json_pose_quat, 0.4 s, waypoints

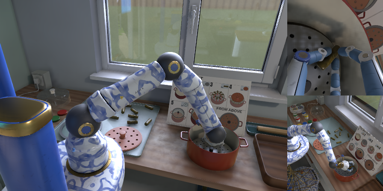R 473 -439 49, 77 -4 -63, 27 -88 39, 17, tips 0 -17 146, 13 8 146, -15 9 146. Base. Camera -427 -357 702, 85 27 -45, 30 -95 1
{"arm": {"position": [0.473, -0.439, 0.049], "rotation": [0.122, 0.879, 0.211, 0.411], "gripper": 0.017, "thumb": [0.000, -0.017, 0.146], "index": [0.013, 0.008, 0.146], "middle": [-0.015, 0.009, 0.146]}, "base": [0.000, 0.000, 0.000]}

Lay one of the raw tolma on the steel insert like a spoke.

{"arm": {"position": [0.473, -0.439, 0.041], "rotation": [0.123, 0.879, 0.211, 0.410], "gripper": 0.026, "thumb": [0.000, -0.022, 0.146], "index": [0.020, 0.011, 0.147], "middle": [-0.019, 0.011, 0.147]}, "base": [0.001, 0.000, 0.000]}
